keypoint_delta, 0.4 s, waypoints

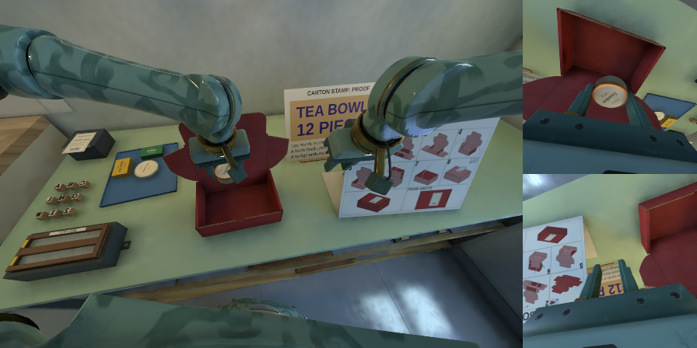R 174 302 264, -2 95 32, -99 1 -11, 30. L -89 340 280, -7 98 21, -96 -1 -27, 56. Base. Head 6 52. Camera 540, 0 78 62, 100 0 0

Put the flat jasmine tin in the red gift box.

R500500500500500500500500500 L564578546509501505503500493 B500500500 E499500
